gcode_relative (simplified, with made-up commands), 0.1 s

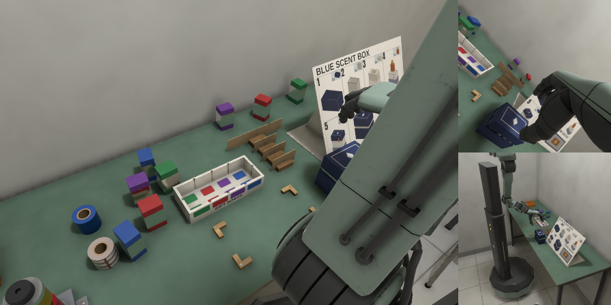R 222 -257 223, 17 -30 -94, 96 -18 23, 86, tips 19 3 149, 27 109 150, 5 109 150, -16 109 146. Base. Camera 85 312 631, 51 -51 -70, -70 -72 2

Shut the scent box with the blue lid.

M2
